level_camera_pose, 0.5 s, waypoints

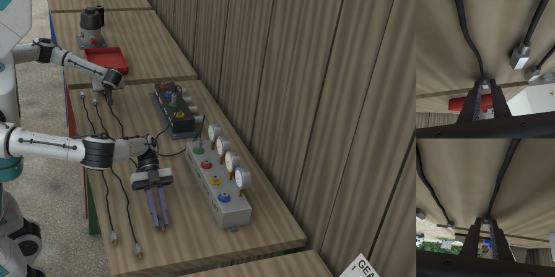R -51 1124 1203, 29 60 -74, 93 0 36, 20. L -368 1124 2026, -28 62 73, -93 0 -36, 20. Base. Camera 1144, 5 55 83, 100 -9 0
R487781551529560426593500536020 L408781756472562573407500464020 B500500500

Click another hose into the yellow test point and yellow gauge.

R487779551530562427594496535000 L408778756474563573407504463000
